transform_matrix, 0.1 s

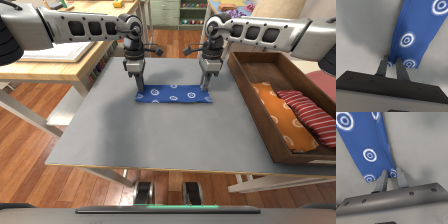R 512 -150 15, -12 0 -99, 99 1 -12, 25. L 508 114 15, -13 0 -99, -99 -3 13, 23. Base. Head 0 53. Camera 114 0 354, 61 0 -80, 0 -100 0
right matrix: -0.005 0.992 -0.125 0.512 1.000 0.005 0.005 -0.150 0.005 -0.125 -0.992 0.015; gripper: 0.025
left matrix: 0.031 -0.992 -0.126 0.508 -1.000 -0.031 -0.004 0.114 0.000 0.126 -0.992 0.015; gripper: 0.023
base: 0.000 0.000 0.000
head: 0.001 0.920

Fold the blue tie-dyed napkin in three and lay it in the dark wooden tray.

right matrix: -0.004 0.989 -0.151 0.506 1.000 0.005 0.005 -0.150 0.005 -0.151 -0.989 0.010; gripper: 0.020
left matrix: 0.031 -0.988 -0.152 0.505 -0.999 -0.032 0.005 0.114 -0.010 0.152 -0.988 0.012; gripper: 0.020
